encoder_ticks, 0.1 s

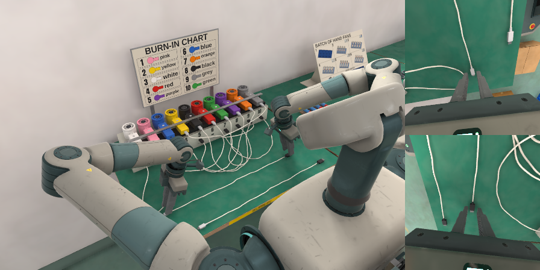R joints 105 54 -122 117 -99 84 -24, 521 -390 836, -2 -29 -96, 100 -6 0, 28. L joints 100 30 -116 116 -94 85 -8, 524 194 837, 2 30 -95, -100 7 0, 26. Torso joints 644. Base. Camera -98 348 1657, 70 -36 -62, -49 -87 -5
3237,2662,660,3376,922,3000,1776,28,3188,2384,733,3369,982,3015,1954,26,644,0,0,2048

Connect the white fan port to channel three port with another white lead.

3230,2639,648,3382,898,3016,1784,28,3183,2357,721,3356,981,3035,1988,23,644,0,0,2048
